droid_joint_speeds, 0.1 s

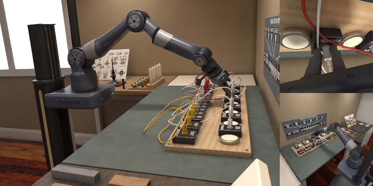R joints 1 69 47 30 36 -50, 794 50 881, 51 28 -81, -47 88 0, 21. Torso joints 524. Base. Camera 815 -1194 1187, -34 91 -22, 94 33 -7

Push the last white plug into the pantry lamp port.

[0.00, -0.04, 0.02, -0.01, 0.01, 0.01, 0.76, 0.001, 0.000, 0.000, 0.00]
